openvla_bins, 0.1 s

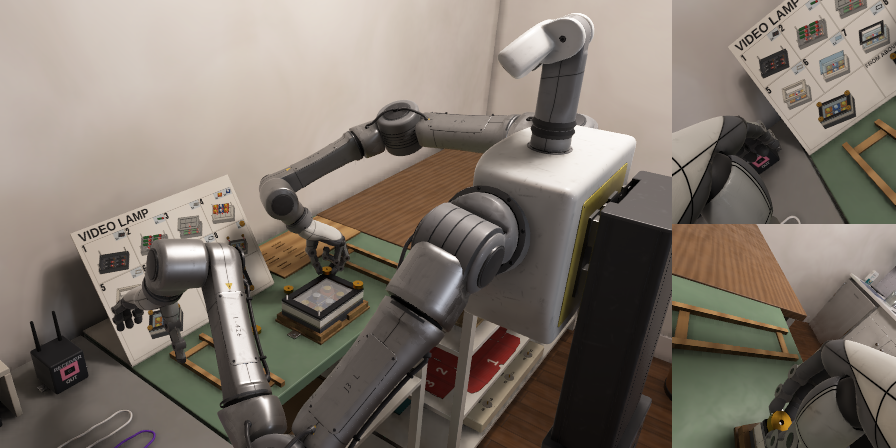R -24 108 1461, 0 89 46, 98 -10 19, 16, tips 16 35 134, 26 65 135, 7 68 135, -11 47 60. L -318 206 1071, 0 89 45, 78 29 -56, 104, tips 7 24 126, 25 -126 126, 7 -126 127, -11 -127 123. Base. Camera 830, 1 -89 -45

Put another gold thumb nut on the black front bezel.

129 128 128 127 167 148 3 128 128 128 128 128 128 128 128 128 128 128 128 128 128 128 128 128 128 255 128 128 128 128 128 128 128 128 128 128 128 128 128 128 128
